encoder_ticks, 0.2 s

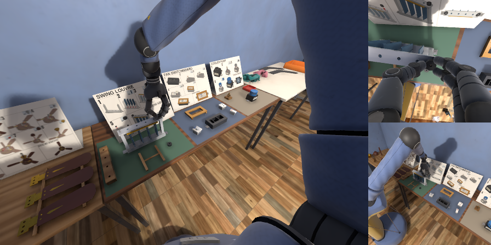R joints 137 11 -136 110 -43 33 -112, 704 -8 174, -1 1 -100, 45 -90 -1, 16, tips 0 -20 176, 15 19 178, -15 19 178. Torso joints 566. Base. Camera 138 -22 589, 73 -17 -66, -23 -97 0
3608,2170,502,3299,1563,2422,770,16,0,-20,176,15,19,178,-15,19,178,566,0,0,2048

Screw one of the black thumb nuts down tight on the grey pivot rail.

3583,2190,542,3295,1505,2410,1042,1,0,-11,173,15,12,176,-15,13,176,566,0,0,2048
